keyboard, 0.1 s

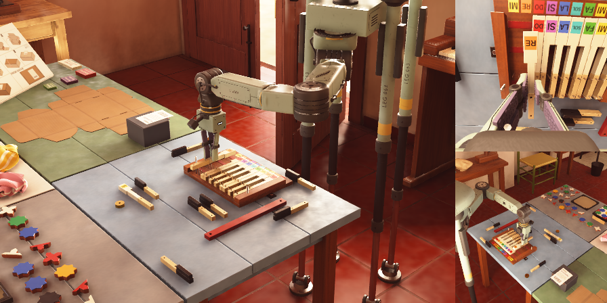R -77 923 1826, -1 100 -1, 65 0 -76, 12. Base. Camera 999, -1 45 89, 100 3 0

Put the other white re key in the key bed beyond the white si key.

> d4 f1 w7 x12
